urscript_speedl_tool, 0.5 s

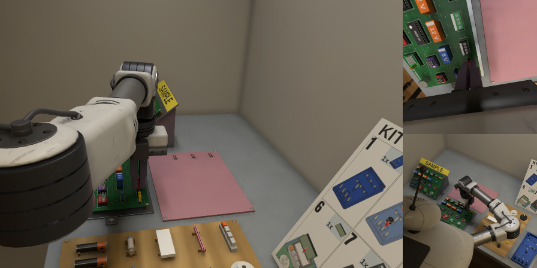R -104 399 613, 0 100 0, 97 0 25, 4. Camera 1293, 3 41 91, 100 -7 0

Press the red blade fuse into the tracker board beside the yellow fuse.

speedl(in_tool([-0.002, -0.002, 0.026, 0.00, 0.00, 0.00]), a=5)
rq_move(255)
